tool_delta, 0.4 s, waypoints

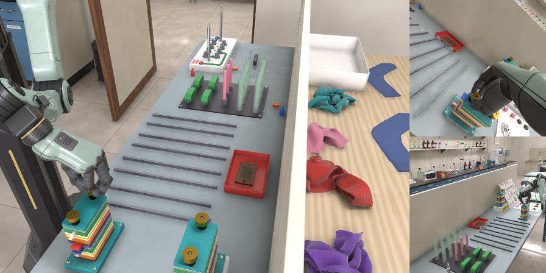R -271 554 565, 0 100 0, 99 0 -16, 16, tips 19 36 148, 31 70 150, 8 73 149, -13 52 68. Base. Camera 731, -1 59 81, 100 1 0

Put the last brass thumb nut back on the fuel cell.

R500500501500500500506t500496500i500504500m500504500r500499500 B500500500
